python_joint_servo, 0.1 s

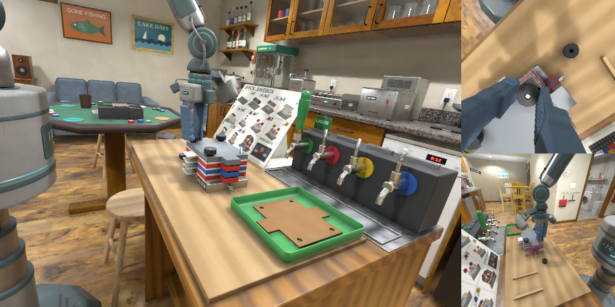R joints 21 41 106 0 32 39, 529 -196 117, 0 0 -100, 87 50 0, 28. Torso joints 258. Camera 228 -828 295, 53 79 -30, 84 -53 10
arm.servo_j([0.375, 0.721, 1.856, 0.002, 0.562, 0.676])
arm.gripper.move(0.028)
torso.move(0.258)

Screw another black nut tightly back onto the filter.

arm.servo_j([0.386, 0.724, 1.846, 0.000, 0.560, 1.198])
arm.gripper.move(0.001)
